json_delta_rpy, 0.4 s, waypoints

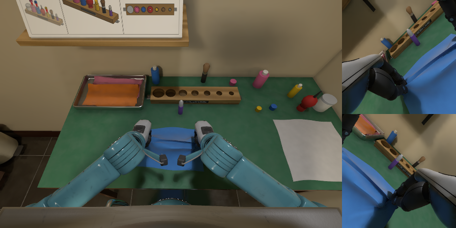R 364 -98 826, 6 0 -100, 100 -2 6, 0, tips 15 42 123, 22 47 125, 8 51 125. L 367 85 826, 6 0 -100, -100 2 -6, 0, tips 15 -35 124, 21 -48 125, 8 -48 124. Base. Head 0 57. Camera 133 0 1361, 54 0 -84, 0 -100 0

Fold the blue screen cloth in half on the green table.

{"right": {"position": {"x": 7.5, "y": -0.4, "z": 30.3}, "rotation": {"roll": 0.1, "pitch": -3.7, "yaw": 0.8}, "thumb": {"thumb_x": 4.9, "thumb_y": 31.7, "thumb_z": -17.4}, "index": {"index_x": -4.4, "index_y": -22.5, "index_z": -12.6}, "middle": {"middle_x": -3.2, "middle_y": -10.7, "middle_z": -5.8}}, "left": {"position": {"x": 9.1, "y": 0.2, "z": 29.9}, "rotation": {"roll": 0.2, "pitch": -3.7, "yaw": 0.5}, "thumb": {"thumb_x": 4.0, "thumb_y": -35.7, "thumb_z": -17.2}, "index": {"index_x": -3.0, "index_y": 23.2, "index_z": -13.3}, "middle": {"middle_x": -2.4, "middle_y": 8.7, "middle_z": -4.9}}, "base": {"forward": 0.0, "left": 0.2, "turn_left": 0.0}, "head": {"pan": 0.1, "tilt": 0.0}}
